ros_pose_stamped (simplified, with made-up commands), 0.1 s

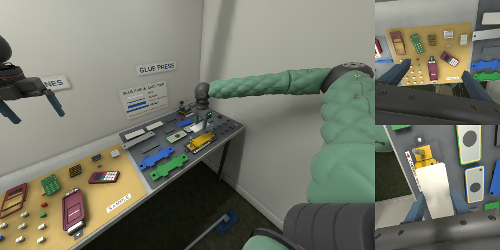R 663 -330 117, 1 1 -100, 95 30 1, 50. L 676 299 323, 0 0 -100, 0 -100 0, 110. Base. Camera 142 -34 551, 75 -31 -59, -38 -92 0
right_pose: {position: {x: 0.6635, y: -0.3305, z: 0.1172}, orientation: {x: 0.592, y: 0.806, z: 0.004, w: 0.001}}
right_gripper: {position: 0.0504}
left_pose: {position: {x: 0.6760, y: 0.2988, z: 0.3225}, orientation: {x: -1.000, y: 0.000, z: 0.001, w: 0.001}}
left_gripper: {position: 0.1100}
base: {forward: 0.0000, left: 0.0000, turn_left: 0.000}

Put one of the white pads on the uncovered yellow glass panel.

right_pose: {position: {x: 0.6442, y: -0.3379, z: 0.1199}, orientation: {x: 0.592, y: 0.806, z: 0.001, w: -0.001}}
right_gripper: {position: 0.0488}
left_pose: {position: {x: 0.6763, y: 0.2985, z: 0.3226}, orientation: {x: -1.000, y: 0.000, z: 0.000, w: 0.000}}
